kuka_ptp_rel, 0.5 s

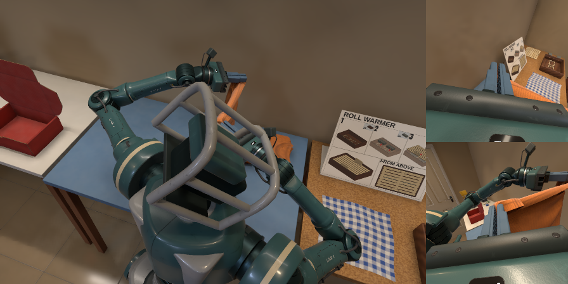R joints 60 19 -51 136 -128 39 28, 285 118 1236, 9 99 10, 100 -9 -1, 4. L joints 93 78 -72 119 -94 28 8, 522 233 1237, 81 -57 -16, -59 -80 -10, 3. Torso joints 388. Base. Camera -206 -237 1808, 53 43 -73, 66 -75 4

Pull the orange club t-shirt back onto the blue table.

R: PTP_REL {A1 0.16, A2 -9.46, A3 0.52, A4 -0.98, A5 -8.20, A6 0.64, A7 4.94}
R: GRIP(2.3)
L: PTP_REL {A1 1.75, A2 4.75, A3 3.04, A4 1.24, A5 4.34, A6 -1.53, A7 0.78}
L: GRIP(0.3)
